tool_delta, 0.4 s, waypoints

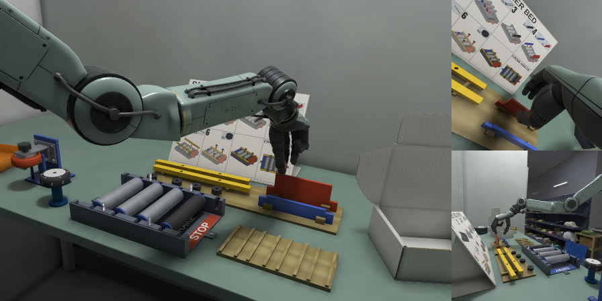R 172 345 846, 15 99 8, 42 -13 90, 42, tips 20 25 148, 30 87 150, 8 86 150, -13 48 80. Camera 1283, 2 35 93, 100 -6 0

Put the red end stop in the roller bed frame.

R495508519499500499501t500501500i500500500m500499500r500500499
